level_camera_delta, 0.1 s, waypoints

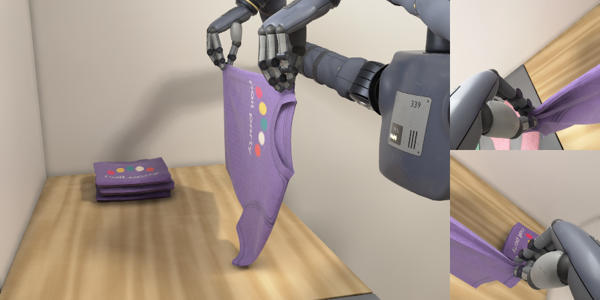R -1 86 1244, 0 100 1, -98 0 -20, 0, tips 15 38 125, 22 53 126, 2 51 125, -12 47 121, -28 49 109. L 90 86 820, 0 100 0, 98 0 21, 1, tips 16 -37 126, 22 -53 126, 8 -53 127, -13 -47 121, -27 -49 109. Base. Camera 1226, 0 23 97, 100 2 0

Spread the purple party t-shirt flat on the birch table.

R520476505499500500500t504536482i497478489m503491496r500501501l500501500 L520476504499500500499t503462482i497522489m497512494r500499500l500500500 B500500500
